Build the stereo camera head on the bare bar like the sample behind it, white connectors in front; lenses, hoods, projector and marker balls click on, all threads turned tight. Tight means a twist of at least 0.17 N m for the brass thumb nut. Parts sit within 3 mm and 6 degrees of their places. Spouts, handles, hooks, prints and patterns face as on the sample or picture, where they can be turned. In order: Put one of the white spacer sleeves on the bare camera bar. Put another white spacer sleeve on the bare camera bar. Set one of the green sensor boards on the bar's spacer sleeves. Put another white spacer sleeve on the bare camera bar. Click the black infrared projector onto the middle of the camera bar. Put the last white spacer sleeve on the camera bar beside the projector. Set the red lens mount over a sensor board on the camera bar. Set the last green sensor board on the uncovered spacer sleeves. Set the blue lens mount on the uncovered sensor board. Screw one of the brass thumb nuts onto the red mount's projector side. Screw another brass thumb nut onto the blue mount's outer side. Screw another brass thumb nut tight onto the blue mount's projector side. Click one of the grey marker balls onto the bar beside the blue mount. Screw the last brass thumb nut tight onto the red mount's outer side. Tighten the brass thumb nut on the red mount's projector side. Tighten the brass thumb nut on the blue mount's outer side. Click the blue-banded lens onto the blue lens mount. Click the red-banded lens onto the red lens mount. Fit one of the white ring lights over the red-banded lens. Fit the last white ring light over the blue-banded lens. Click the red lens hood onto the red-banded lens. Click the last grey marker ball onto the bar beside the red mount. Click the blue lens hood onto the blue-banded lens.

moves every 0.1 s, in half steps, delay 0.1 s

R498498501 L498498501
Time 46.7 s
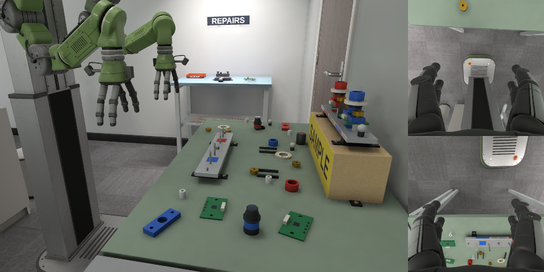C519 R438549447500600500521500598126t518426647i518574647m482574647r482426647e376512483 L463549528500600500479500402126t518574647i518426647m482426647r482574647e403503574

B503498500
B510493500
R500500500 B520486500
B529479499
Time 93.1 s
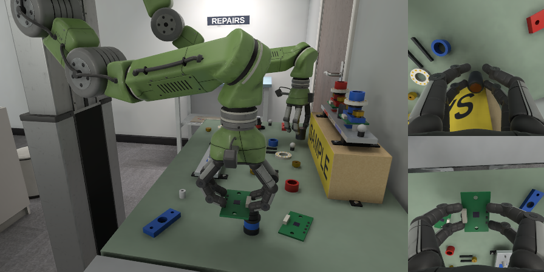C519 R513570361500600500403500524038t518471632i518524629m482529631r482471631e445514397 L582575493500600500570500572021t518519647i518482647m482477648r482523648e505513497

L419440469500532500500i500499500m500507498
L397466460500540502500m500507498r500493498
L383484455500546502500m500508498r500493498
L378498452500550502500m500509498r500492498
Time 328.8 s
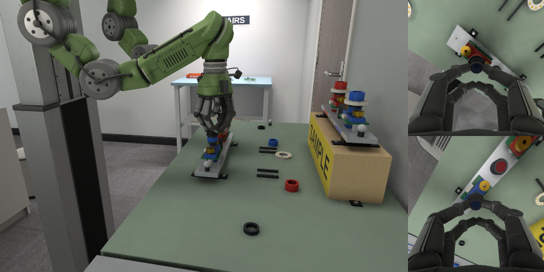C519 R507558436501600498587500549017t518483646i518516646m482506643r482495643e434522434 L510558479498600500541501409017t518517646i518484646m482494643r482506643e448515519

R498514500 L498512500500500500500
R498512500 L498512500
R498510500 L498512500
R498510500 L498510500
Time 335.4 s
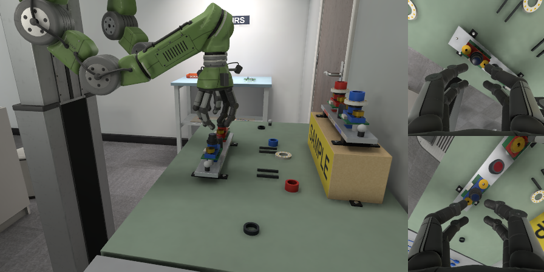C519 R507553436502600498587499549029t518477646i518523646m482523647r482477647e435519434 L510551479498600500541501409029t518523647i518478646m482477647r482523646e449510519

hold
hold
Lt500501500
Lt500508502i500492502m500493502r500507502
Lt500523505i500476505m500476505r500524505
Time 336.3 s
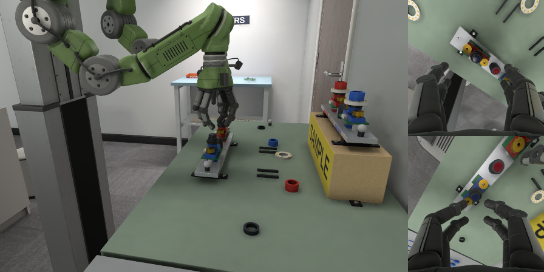C519 R507553436502600498587500549029t518477646i518523646m482523647r482477647e435519434 L510550479498600500541501409123t518570648i518431649m482431649r482569649e449509519

Lm500495498
hold
hold
L499498504t500494500i500503500m500503500r500498500
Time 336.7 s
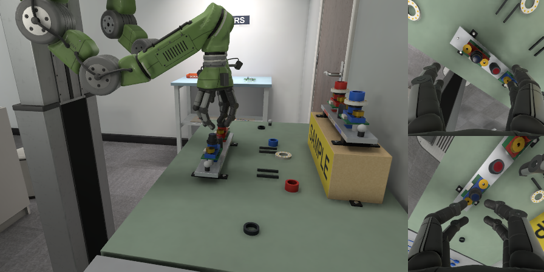C519 R507553436501600498587500549029t518477646i518523646m482523647r482477647e435519434 L510550479498600500541501409126t518574647i518426647m482426647r482574647e449509519

L500498508t500487500i500508500m500508500r500492500
L500500518500498500500t500488500i500511500m500511500r500489500
L503500530500496500500t500491499i500511499m500510499r500490499
L506500542500494500500t500494499i500510499m500510499r500490499
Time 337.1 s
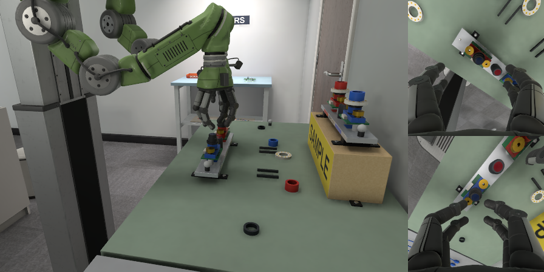C519 R507553436501600498587500549029t518477646i518523646m482523647r482477647e435519434 L510550482498600500542501409109t518561647i518436647m482436647r482564647e448509519

L505498548500494500500t500496500i500511500m500511500r500489500
L505498550501494498500t500496500i500512500m500512500r500488500
L507498548501494498500t500495500i500513499m500512500r500488500
L507500548500494500500t500493500i500512495m500512495r500489496
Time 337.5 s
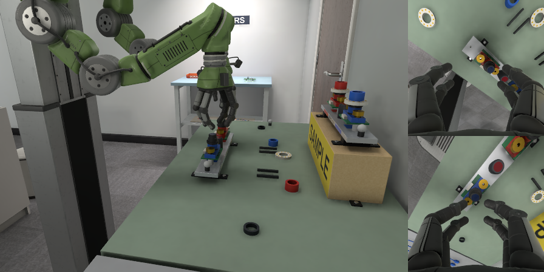C519 R507553436501600498587500549029t518477646i518523646m482523647r482477647e435519434 L512550492499600500546501411089t518555646i518450647m482450647r482550647e446509523

L507500550500494500500t500492500i500513488m500512490r500488490
L505500550502494500500t500492499i500512486m500513485r500487485
L505500550502494500500t500491495i500504493m500504493r500495492
L505506550502494500500t500491492i500503495m500503494r500497494
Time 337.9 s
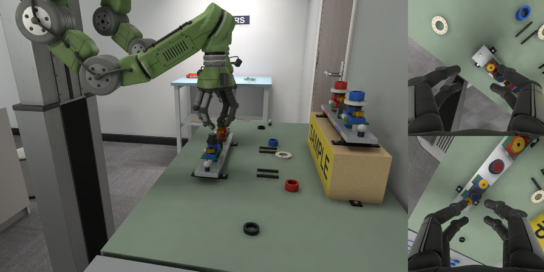C519 R507553436501600498587500549029t518477646i518523646m482523647r482477647e435519434 L514550504498600500550501414060t518543645i518468633m482467634r482533634e444509525

L507516548500494498500t500490489r500498497
Re502502500 L507530548500494498500t500496494i500501498m500502497e492504508
L507540550502494500500t500497495i500500499
L505548548502494500500t500498496
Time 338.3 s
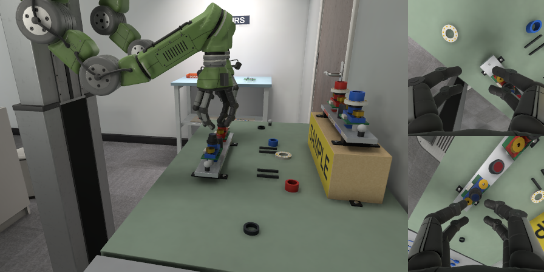C519 R507553436501600498587500549029t518477646i518523646m482523647r482477647e435519434 L516555513499600500554500416050t518535635i518469631m482468631r482531631e443510527

L505552548501494498500t500497497i500501499m500501499r500499499
L507552550501494498500t500498501i500505498m500505498r500495498
L507552550500494498500t500501501i500499500m500499500r500501500
L507552550500494498500t500499498i500498501m500498501r500502501
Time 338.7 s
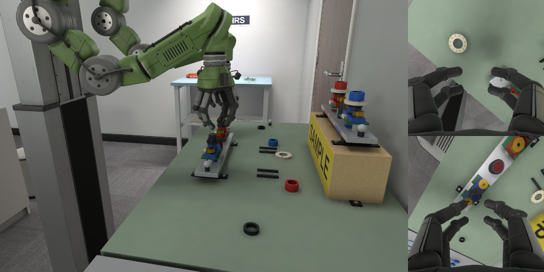C519 R507553436502600498587500549029t518477646i518523646m482523647r482477647e435519434 L518568525499600500558500419045t518532633i518471630m482471629r482529630e442515528

L505552548502494500500
L505550548501494498500
L505550548501494498500
L504546542
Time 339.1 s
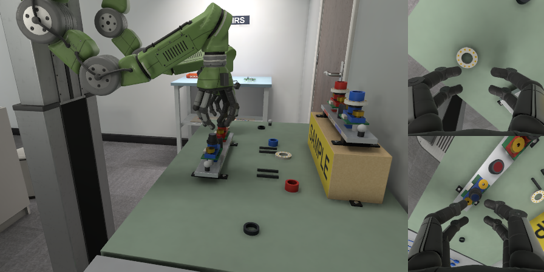C519 R507553436502600498587500549029t518477646i518523646m482523647r482477647e435519434 L519578534500600500561500421047t518531631i518468631m482468631r482531631e442517529

L504536534501496498500
L501524522
L501510512
L499502502500500500500
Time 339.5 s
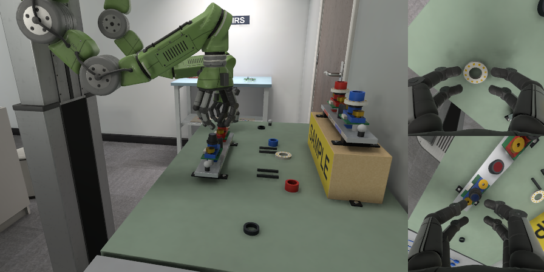C519 R507553436501600498587500549029t518477646i518523646m482523647r482477647e435519434 L520585540500600500563500422047t518531631i518468631m482468631r482531631e444520530

hold
hold
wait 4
L498504499
L498512499
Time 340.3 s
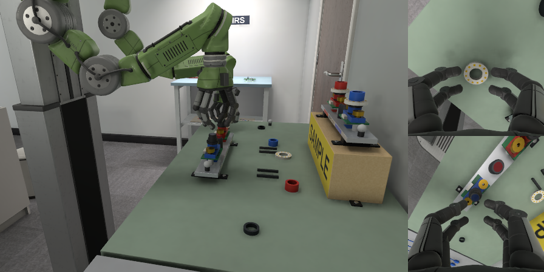C519 R507553436501600498587500549029t518477646i518523646m482523647r482477647e435519434 L520585540500600500563500422047t518531631i518468631m482468631r482531631e444520530

L500522498e502516500
L500530498e504516501
L498526499
L498514500t500496500i500503500m500503500r500497500
